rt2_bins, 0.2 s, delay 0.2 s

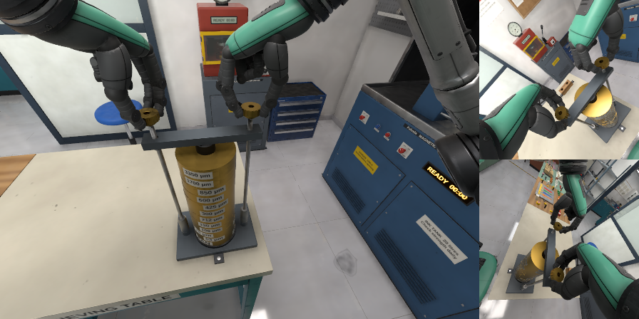R 403 -84 1163, -1 0 -100, 37 93 0, 22, tips 14 26 124, 24 61 125, 7 64 125, -10 43 56, -22 41 51. L 404 66 1164, 0 -1 -100, -94 35 0, 22, tips 15 -29 124, 24 -66 126, 6 -65 125, -10 -43 56, -22 -42 51. Base. Camera 136 -16 1311, 72 -15 -68, -18 -98 2

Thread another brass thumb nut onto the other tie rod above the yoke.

0 130 128 127 128 128 128 236 128 128 128 128 128 128 128 128 128 128 128 128 128 128 128 129 129 127 128 128 128 236 128 128 128 128 128 128 128 128 128 128 128 128 128 128 128 128 128 128
